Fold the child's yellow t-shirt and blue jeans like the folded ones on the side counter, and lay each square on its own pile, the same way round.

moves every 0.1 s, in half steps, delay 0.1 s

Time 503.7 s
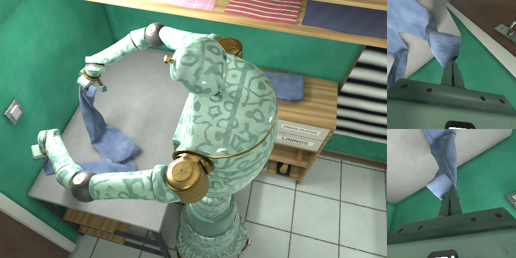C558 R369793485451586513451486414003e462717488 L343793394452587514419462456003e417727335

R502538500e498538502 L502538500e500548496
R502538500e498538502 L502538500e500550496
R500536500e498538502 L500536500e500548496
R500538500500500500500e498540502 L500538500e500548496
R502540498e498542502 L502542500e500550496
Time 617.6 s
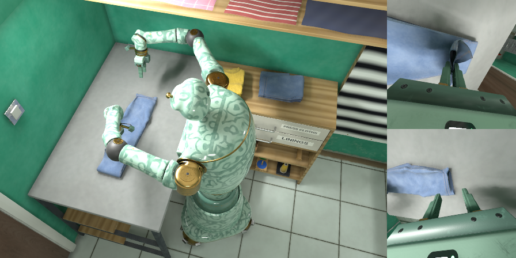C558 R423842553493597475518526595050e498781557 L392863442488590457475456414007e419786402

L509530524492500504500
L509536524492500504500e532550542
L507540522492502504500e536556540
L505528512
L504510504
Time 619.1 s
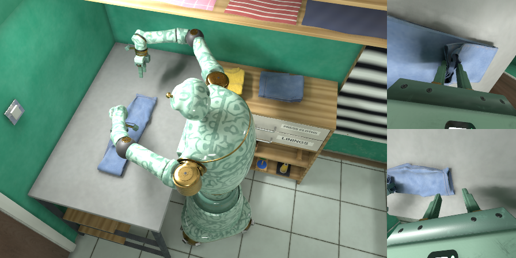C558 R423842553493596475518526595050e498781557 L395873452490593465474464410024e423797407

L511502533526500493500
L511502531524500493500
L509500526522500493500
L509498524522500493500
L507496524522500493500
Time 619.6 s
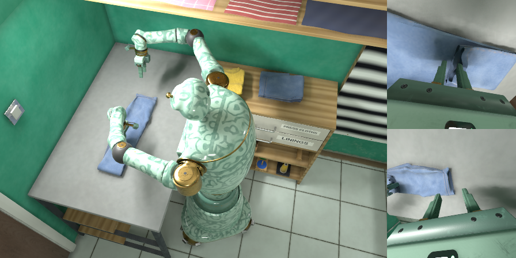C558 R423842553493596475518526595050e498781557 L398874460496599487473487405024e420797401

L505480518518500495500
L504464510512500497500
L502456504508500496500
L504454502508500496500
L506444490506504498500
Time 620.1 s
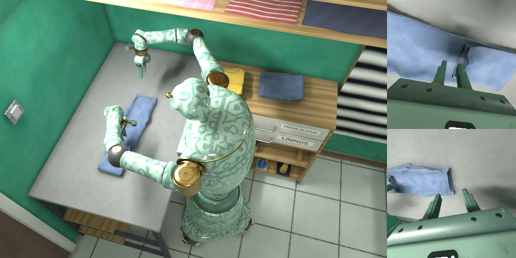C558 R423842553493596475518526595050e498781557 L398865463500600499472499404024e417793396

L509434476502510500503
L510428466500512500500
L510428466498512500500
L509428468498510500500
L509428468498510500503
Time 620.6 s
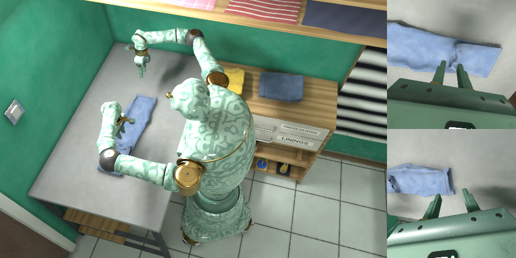C558 R423842553493596475518526595050e498781557 L401846456500600500463500407027e413780385

L510428466498512498500
L509434468500512498500
L507458480
L502486492498502500500
hold
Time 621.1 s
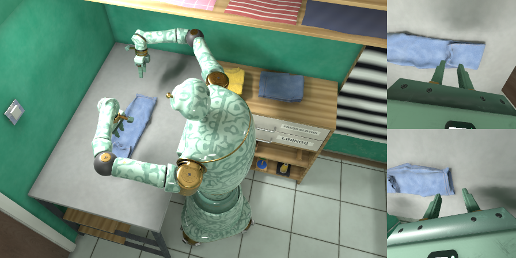C558 R423842553493596475518526595050e498781557 L403833450500600500456500410030e413772378

hold
R502518500488502503503
R502538500476504505506
R502546502472504507500
R500544502470504507500
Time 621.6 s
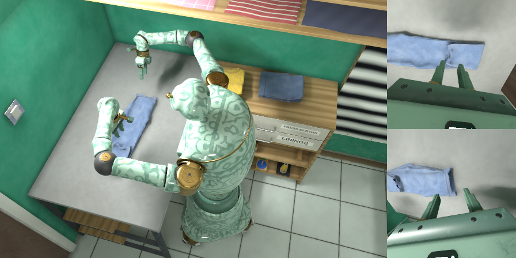C558 R423849553490592461519540590056e498786557 L403833450500600500456500410030e413772379

R502542502470504507500
R502544502470504507505
R502544502472504507500
R500544502472504507503
R500544502470504507500
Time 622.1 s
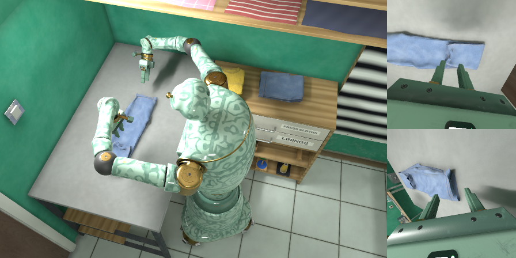C558 R424861554483577438519564574064e493796554 L403833450500600500456500410030e413772379

R502540502472504507500
R502524500484502503500
hold
hold
L502498498
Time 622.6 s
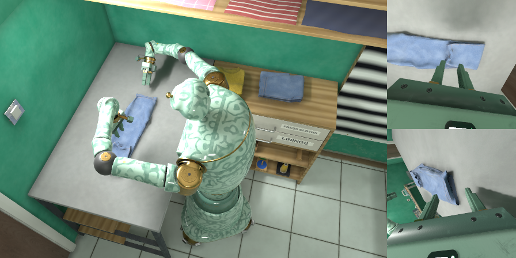C558 R424866554480567428518574564064e487804550 L403833450500600500456500410030e413772379

R500500500500500500497 L502498494500502500503
R494506492 L504494464500512500500
R489510481498502502500 L507488432500522500504
R487512475 L510486418500526500500
R487514477498500502495 L510486416500528500504
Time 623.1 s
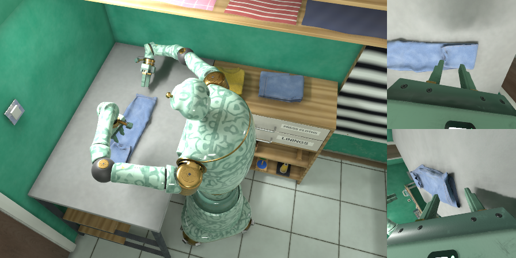C558 R422869551479566428518575564061e486805549 L404831438500600500445500417037e412771366

R487514479496500502500 L510486418500530500500
R487514479 L510488416500528498500
R489508475 L512490414500528498500
R489500469 L514492417498528500500
R491498470 L514494417498528500500
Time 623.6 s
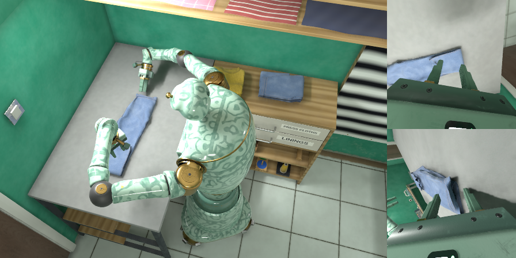C558 R418871544479565427518576562056e486807548 L407829416500600501425500434041e415772344

R493500470 L514494417498528498500
R493500468 L514494417498528498500
R491500470e506492504 L514494417500528500500
R491498470 L514492417500528500500
R493498472500500500488 L512494420498528500500
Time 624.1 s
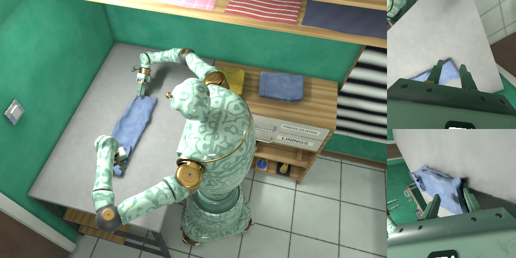C558 R416872536478565427518576562056e488806550 L410827393500600501410500456041e425775322

R497502482 L511494430498526500500
R498504494500500500486 L511496440498524498500
R500504500 L509496444498522498500
R502504500500500500490 L509496444500522500500
R502504500 L511494444500522500500
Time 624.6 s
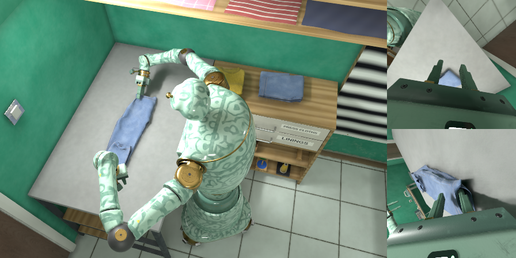C558 R415873534479565427518576562024e488806550 L413826377500600500403500477041e436778309

R500502500500500502488 L508496448498520500500
R500502500 L506498462500516500500
R500502502500500500494 L503498476500512500500
R502502502500500500494 L501498480498508500500
L501500482498508500500
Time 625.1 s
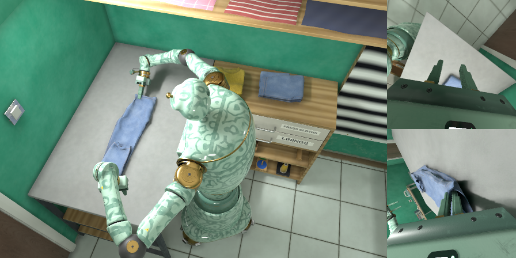C558 R415874534478565427517576562006e488807549 L414825367500600500400500491041e444780302

hold
R500500500
R500500500500500500490
hold
hold
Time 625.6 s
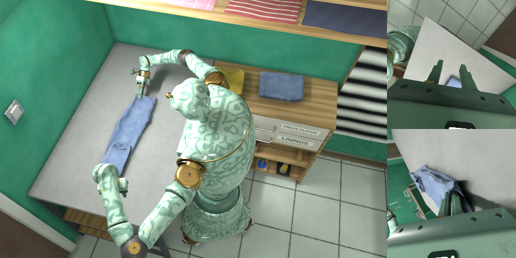C558 R415874534478565427517576562005e488807549 L414826366500600500400500493041e445780302

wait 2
R498474492504500496500
R497450482510500494500
R497440478512500495500 L502498498
R497442476512500497500
R493446472514498495500
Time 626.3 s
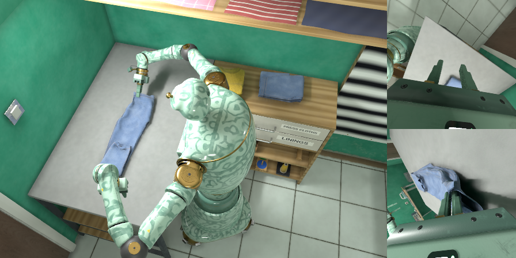C558 R414863530480571433520570568005e492798553 L414825366500600500400500493041e445780301

R491452468516498495500
R490454463518500495500
R492454462518500495500
R492454462518500495500
R492456464516500495500
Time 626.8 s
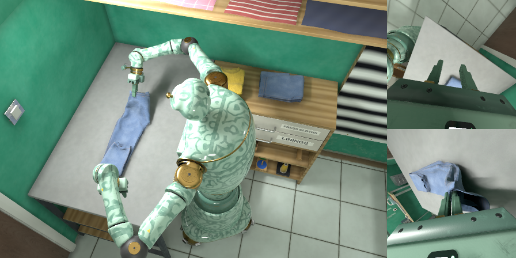C558 R412850520484582445523557579005e491789554 L414825366500600500400500493041e445780302

R490462461516500495500
R490470461518500495500
R490474461518500495500
R490472461518500495500
R492472460518500495500
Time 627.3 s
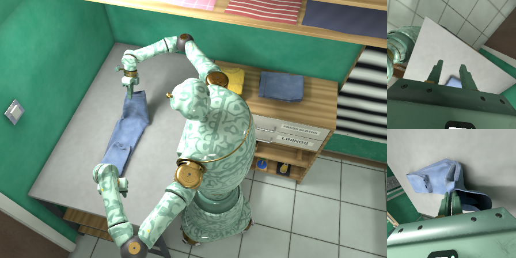C558 R409842510488591460525542587005e484782551 L414825366500600500400500493041e445780302

R492474462518500495500e465464476
R490472461518500495500
R490474461516500495500
R490480457516500495500
R490486457518500495500
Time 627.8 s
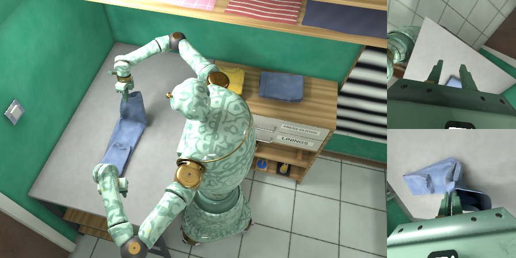C558 R406835499493597475527526593005e474773543 L414825366500600500400500493041e445780302

R490488455518500495500
R490490455518500495500
R488490455518500495500
R488488455518500495500
R490488455516500495500
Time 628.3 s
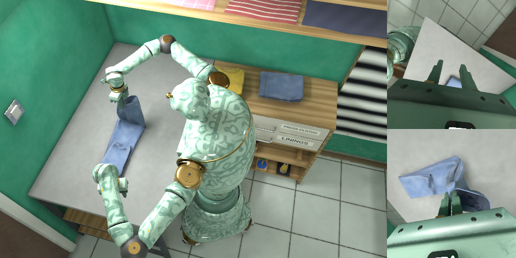C558 R402833487498600492528508596005e463767531 L414825366500600499400500493041e445780302

R490490457516500495500
R493494474
R498496492504500500500
hold
hold
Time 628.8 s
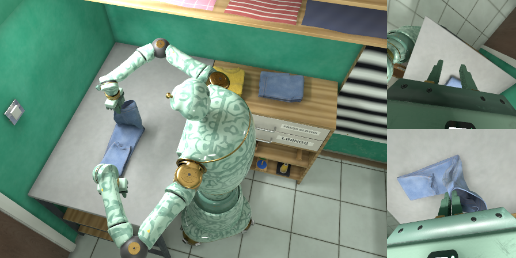C558 R401831482500600500528500596005e458764523 L414825366500600500400500493041e445780302

hold
hold
hold
R502498500
hold
hold
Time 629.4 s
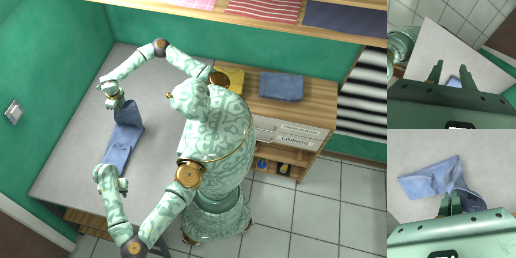C558 R401831481500600500528500596005e459764523 L414825366500600500400500493041e445780301

hold
hold
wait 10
R502498502
R504498506 B500501502
R507498512500502500500 B501503504
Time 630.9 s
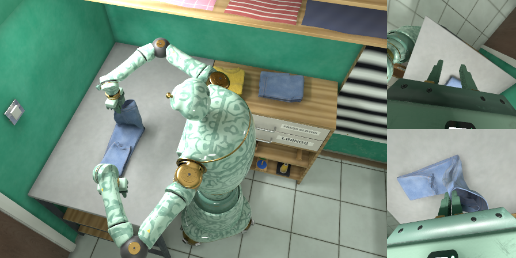C558 R401831482500600500528500596005e459764524 L414825365500600500400500493041e445780301

R511498519 B501505506
R513498525500502498500 B501507508
R517498531500504498500 B501508510
R520498537502506500500 B502510511
R522500543502506500500 B502511512
